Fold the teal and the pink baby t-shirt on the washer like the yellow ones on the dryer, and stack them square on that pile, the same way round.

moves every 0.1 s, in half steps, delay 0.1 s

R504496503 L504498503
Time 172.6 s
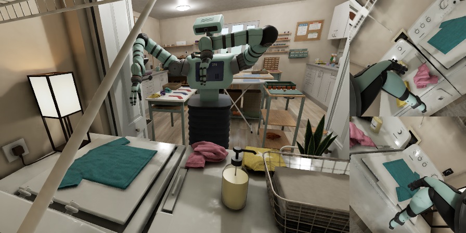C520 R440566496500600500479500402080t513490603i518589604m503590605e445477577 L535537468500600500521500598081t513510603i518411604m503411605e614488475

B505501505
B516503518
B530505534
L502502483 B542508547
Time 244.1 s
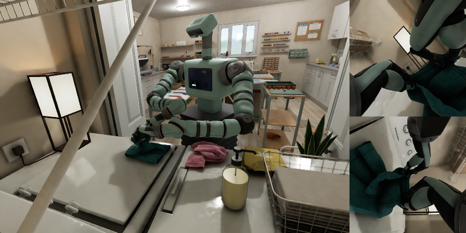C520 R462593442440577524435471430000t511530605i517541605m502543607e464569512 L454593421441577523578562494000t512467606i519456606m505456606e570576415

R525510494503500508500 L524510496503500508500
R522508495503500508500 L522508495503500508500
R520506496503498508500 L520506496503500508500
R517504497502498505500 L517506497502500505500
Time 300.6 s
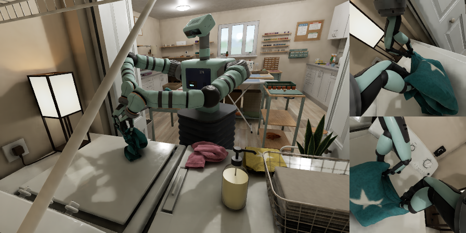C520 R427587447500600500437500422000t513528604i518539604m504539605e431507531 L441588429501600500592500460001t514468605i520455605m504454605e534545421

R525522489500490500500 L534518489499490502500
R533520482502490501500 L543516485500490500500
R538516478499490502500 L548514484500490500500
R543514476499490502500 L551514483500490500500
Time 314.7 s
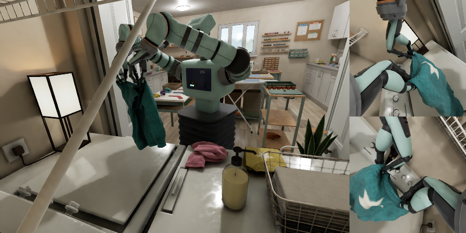C520 R447525421500600500462500408000t513528604i518539604m504539605e449487517 L466524408500600500599500487000t512469605i518457606m502459607e556511408

B482530511
B483527511
B489517507
R489500507
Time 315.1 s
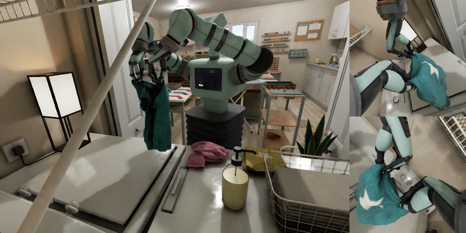C520 R467524414499600500465500406000t513528604i518539604m504539605e462487511 L487524402498600500600502490000t512469605i518457606m502459607e573511405

hold
hold
hold
hold
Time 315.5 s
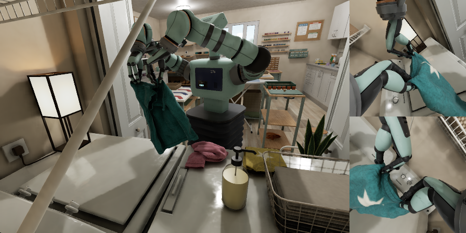C520 R461525416501600500465500406000t513528604i518539604m504539605e463488511 L482525403500600500600500490000t512469605i518457606m502459607e572511406

hold
hold
hold
hold
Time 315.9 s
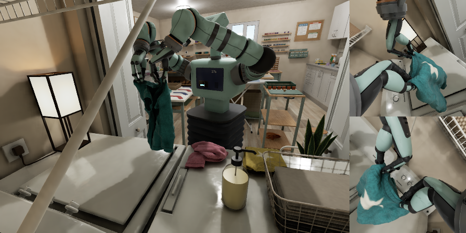C520 R466524415499600500465500406000t513528604i518539604m504539605e464487511 L486524402499600500600501491000t512469605i518457606m502459607e574511405

hold
R494498506
hold
hold
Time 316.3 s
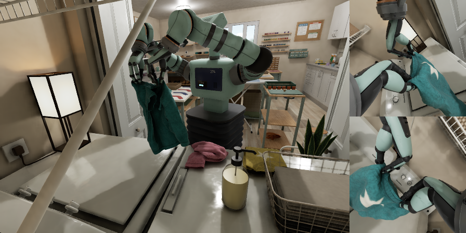C520 R464525415500600500465500406000t513528604i518539604m504539605e463487511 L484524402500600500600500490000t512469605i518457606m502459607e574511405

R499496497499498502500 L501498498499498502500
R485498493496496502500 L489502495496496502500
R474502493495494504500 L477506495493494503500
R467504492495492504500 L473508495493492503500
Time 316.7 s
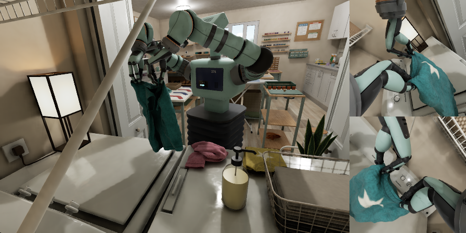C520 R463524413498600498467498406000t513528604i518539604m504539605e463488510 L483525401498600498600502492000t512469605i518457606m502459607e573511406

R465502488493492503500 L471510494493492503500
R465500488492492505500 L469510493492492505500
R463502487492490505500 L470510491491490506500
R463502484491490506500 L469510490491490506500
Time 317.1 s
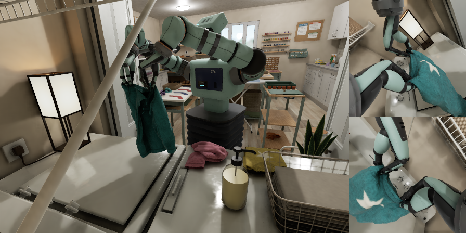C520 R454525410496600494473493404000t513528604i518539604m504539605e461492509 L476528399496600493600504499000t512469605i518457606m502459607e569512407

R461502483491490506500 L467512489492490505500
R458504484491490506500 L465512488491488506500
R457504483490490505500 L464512490491488506500
R458502484491490506500 L466514491491490506500
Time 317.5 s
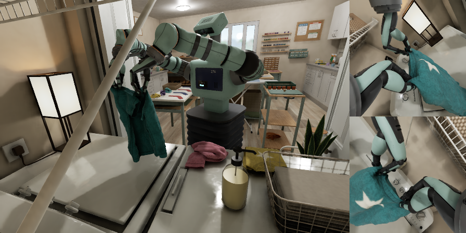C520 R445527405492599487481486403000t513528604i518539605m504539605e460498507 L468531396492599487599509506000t513469605i518457606m502459606e564513409

R462502486492490505500 L469512490491490506500
R465502488492490505500 L471510489492490505500
R470502488492492505500 L475508492492492505500
R473500490492494505500 L478508494493492503500
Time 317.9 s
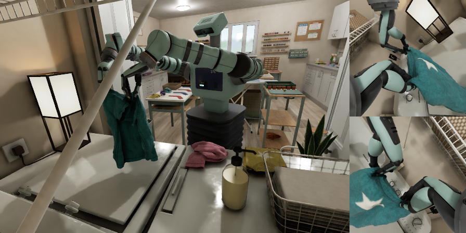C520 R436528401490598481489480403000t513528604i519539605m504539605e461504502 L460534393490598481598513513000t513469605i518457606m502459606e558515412

R476496490494494506500 L481508493493494503500
R482498496495494504500 L487506494493496503500
R493502503e540508468 L496502495
L502500501500498500500
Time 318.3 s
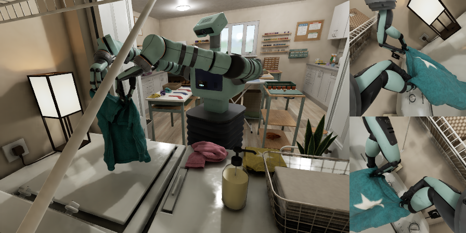C520 R431529398489597477494476403000t513528604i519539605m504539605e469508494 L456536391488597477597515516000t513468605i518456606m502459606e554515415

hold
hold
R504498509 L503498502
hold
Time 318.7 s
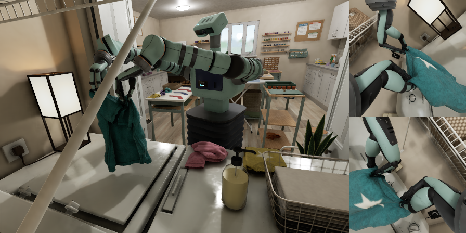C520 R431529398489597477494476403000t513528604i519539605m504539605e472508492 L455536391489597477597516517000t513468605i518456606m502459606e554515415

hold
R504504509500498500500 L506504501500498500500
R505510508500496500500 L508510502500496500500
R506514509500496500500e473510517 L510516504500494500500
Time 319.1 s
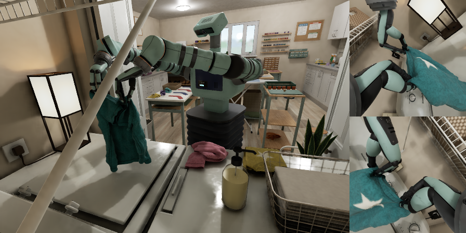C520 R431530398489597477495476403000t513528604i519539605m504539605e472508492 L456537391489597477597516518000t513468605i518456606m502459606e554516415

R507516511500494500500 L510518504500494500500
R506520513500492500500 L510518506500494500500
R506522513499492502500 L512522507500492500500
R509524512499492502500 L514524508500490500500
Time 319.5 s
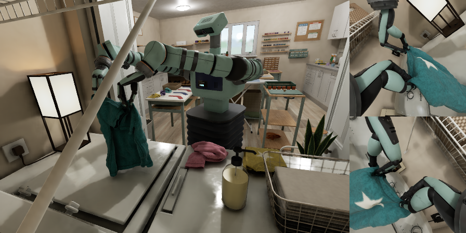C520 R432534399490597476500476403000t513528604i519540605m504539605e466510496 L457541392489597476596516522000t513468605i518456606m502459606e556518413

R511524513500492500500 L515526509500490500500
R511526516500494500500 L517528510
R514528520500496500500 L518530513499496497500
R514528530 L519532523501496498500
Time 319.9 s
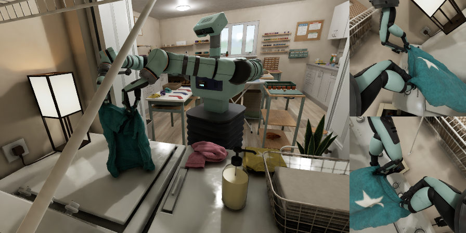C520 R434540400490596476505476403000t513528604i519540605m504539605e459513501 L459547394490596475595517527000t513468605i518456606m502459606e559520411

R518530539 L521534531
R522532549t502524490 L524534538
R525532555e463492557 L527534544e518510490
R527532559 L529538548
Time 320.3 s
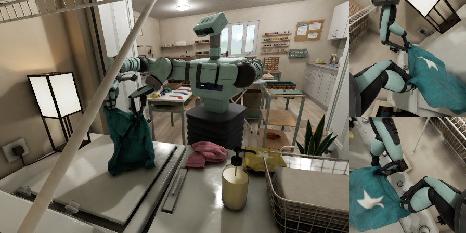C520 R437548408490596475505476403000t513528604i519540605m504539605e450514512 L463555401490596475594517528000t513468605i518456606m502459607e562524409

R528532562 L531538549
R527534559 L529538548
R527534556 L527538547
R524534552 L525538543
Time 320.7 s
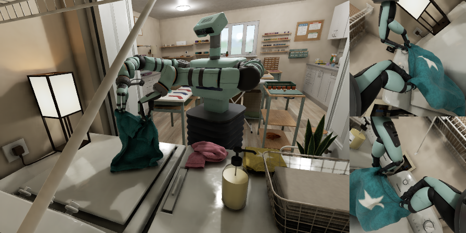C520 R443555419490596475505475403000t513529604i519540605m504539605e444512525 L468563411490596475594517528000t513468605i518456606m502458607e565526407

R524534550 L524536541
R523534547 L525536539
R523532547 L525534539
R523530547 L525534539
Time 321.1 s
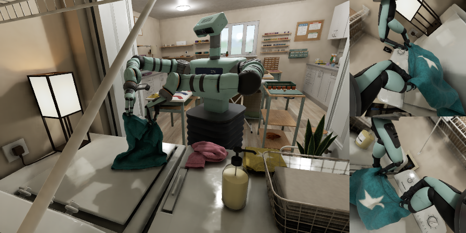C520 R447563429490596475505476403000t513529604i519540605m504539605e441512533 L472571420490596475594517528000t513468605i518456606m502458607e566530406

R521530546 L525532536
R519528542 L521532534
R518526539 L521530531
R519524538e496508518 L520526529
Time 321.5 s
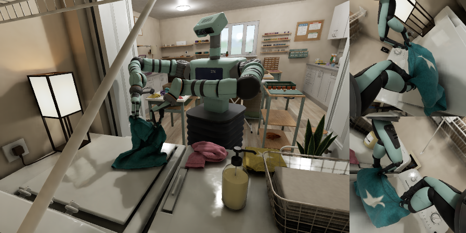C520 R451570437490596475505476403000t513529604i519540605m504539605e438515540 L476578428490597476594517528000t513468605i518456606m502458607e566535407

R519522535 L520526529
R516520531 L519524526
R514518530 L517520522
R514514527 L515518518
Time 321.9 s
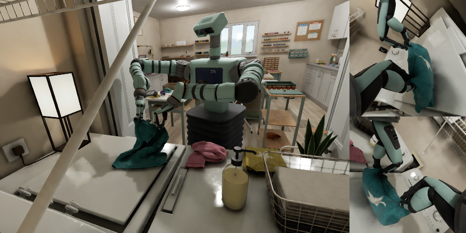C520 R454575443490596475505476403000t513529604i519540605m504539605e437517544 L479583434490597476594517528000t513468605i518456606m502458607e566539407

R511512523 L513516517e496506502
R508506517 L511510509
hold
hold
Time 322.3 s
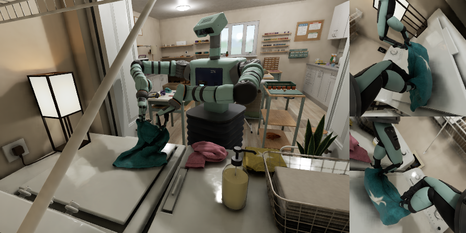C520 R456577447490596475505476403000t513529604i519540605m504539605e437520547 L480586437490597476594517528000t513468605i518456606m502458607e565540408

hold
hold
R502496504
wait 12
Re499512502
Re496542510
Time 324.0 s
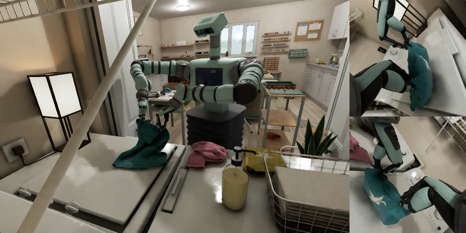C520 R456577446490596476505476403000t513529604i519540605m504539605e437520547 L480586437490597476595516528000t513468605i518456606m502458607e565540408

R504498505e496568514
Re500580512
Re504592512
Re511594505 L506498499
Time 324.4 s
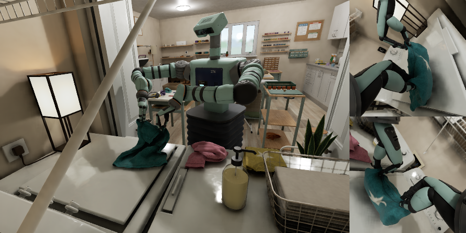C520 R456578447491597476505476403000t513529604i519540605m504539605e436532549 L480586437490597476595516528000t513468605i518456606m502458607e565540408

Re518596502
Re526600495
Re536602487
R502496504e546604479
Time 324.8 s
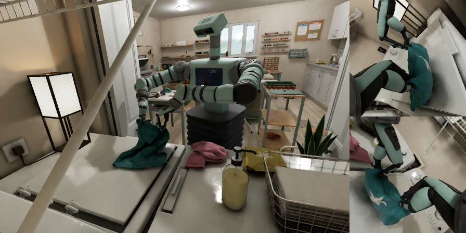C520 R456577447491597476505476403000t513529604i519540605m504539605e440553550 L480586437490597476595516528000t513468605i518456606m502458607e565540408

Re557602469
Re566596461
R501496503e560570464
Re531532479
